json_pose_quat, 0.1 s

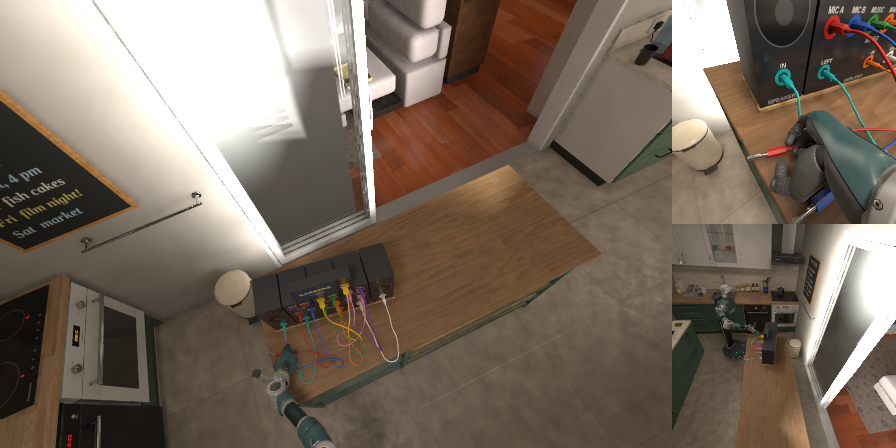R 649 -61 852, 24 51 -83, 91 -42 1, 14, tips 17 26 106, 17 67 108, 6 43 74, -10 40 66, -21 39 59. Base. Camera 483 -516 2213, 51 17 -84, 9 -99 -14
{"arm": {"position": [0.649, -0.061, 0.852], "rotation": [0.155, -0.806, -0.515, -0.249], "gripper": 0.014, "thumb": [0.017, 0.026, 0.106], "index": [0.017, 0.067, 0.108], "middle": [0.006, 0.043, 0.074], "ring": [-0.010, 0.040, 0.066], "little": [-0.021, 0.039, 0.059]}, "base": [0.000, 0.000, 0.000]}

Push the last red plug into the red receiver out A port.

{"arm": {"position": [0.649, -0.061, 0.847], "index": [0.017, 0.068, 0.108], "middle": [0.006, 0.044, 0.073]}}
